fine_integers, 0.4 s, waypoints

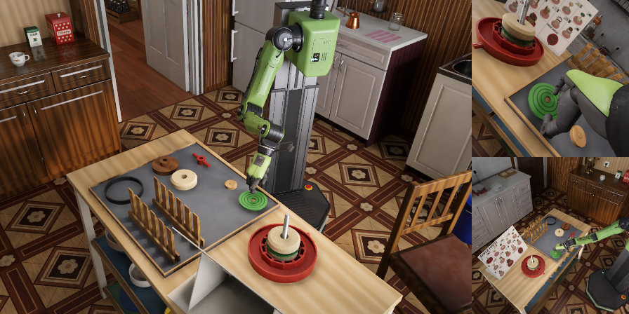R 544 -397 59, 0 -1 -100, 67 -74 0, 30, tips 16 16 107, 16 78 108, 6 44 74, -10 40 66. Base. Camera 1664 -850 1093, -77 24 -59, 28 96 3
54439,-39742,5891,29278,11230,-31,2951,1562,1627,10678,1603,7798,10768,625,4359,7391,-1000,4016,6574,0,0,0

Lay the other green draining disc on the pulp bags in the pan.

54176,-39853,1904,29153,11742,2,2936,1641,1566,10642,1616,7782,10749,624,4365,7436,-1000,4019,6595,-5,0,-4
